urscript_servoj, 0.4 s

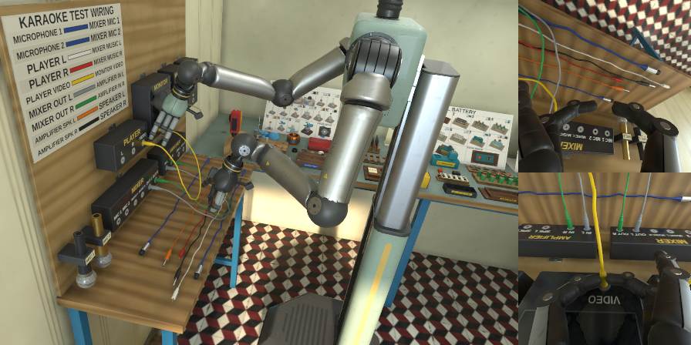R joints 47 -12 -25 63 -37 -89 -34, 696 59 302, 39 2 -92, -16 99 -5, 5, tips 0 -14 129, 23 78 145, 0 9 131, -23 78 145. L joints 3 26 -42 114 66 -89 -86, 460 231 153, 37 16 -92, -40 92 0, 19, tips 0 19 129, 23 -103 129, 0 -18 131, -23 -103 129. Torso joints 935. Base. Camera 129 1147 821, 17 -86 -48, -96 -25 9
servoj([0.8174, -0.2161, -0.4382, 1.0912, -0.6525, -1.5480, -0.6018]) # right
rq_move(245) # right
set_thumb([0.000, -0.014, 0.129]) # right
set_index([0.023, 0.078, 0.145]) # right
set_middle([0.000, 0.009, 0.131]) # right
set_ring([-0.023, 0.078, 0.145]) # right
servoj([0.0464, 0.4562, -0.7393, 1.9927, 1.1441, -1.5467, -1.5019]) # left
rq_move(217) # left
set_thumb([0.000, 0.019, 0.129]) # left
set_index([0.023, -0.103, 0.129]) # left
set_middle([0.000, -0.018, 0.131]) # left
set_ring([-0.023, -0.103, 0.129]) # left
set_torso([0.935])
set_base([0.000, 0.000, 0.0000])

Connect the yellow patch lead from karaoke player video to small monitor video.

servoj([0.8256, -0.2153, -0.4428, 1.0807, -0.6363, -1.5391, -0.5905]) # right
rq_move(255) # right
set_thumb([0.000, 0.002, 0.118]) # right
set_index([0.023, 0.077, 0.145]) # right
set_middle([0.000, -0.017, 0.111]) # right
servoj([0.0446, 0.4497, -0.7318, 1.9885, 1.1420, -1.5449, -1.5084]) # left
set_base([0.000, 0.000, -0.0001])
